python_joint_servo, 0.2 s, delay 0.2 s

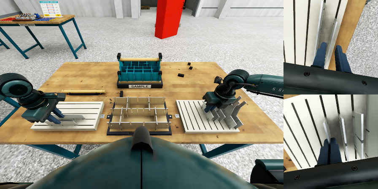R joints 105 71 -124 112 -93 70 -141, 396 -353 64, 0 0 -100, 1 -100 0, 2. L joints 74 89 -84 125 84 -82 -54, 327 380 98, 0 0 -100, -100 0 0, 20. Torso joints 441. Base. Head 0 48. Camera 108 0 507, 67 0 -74, 0 -100 0
right.servo_j([1.835, 1.241, -2.162, 1.947, -1.618, 1.222, -2.462])
right.gripper.move(0.002)
left.servo_j([1.291, 1.554, -1.467, 2.173, 1.469, -1.427, -0.942])
left.gripper.move(0.020)
torso.move(0.441)
base.move(0.000, 0.000, 0.000)
head.move(-0.001, 0.837)

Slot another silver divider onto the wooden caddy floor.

right.servo_j([1.929, 1.257, -2.083, 2.004, -1.545, 1.371, -2.435])
right.gripper.move(0.000)
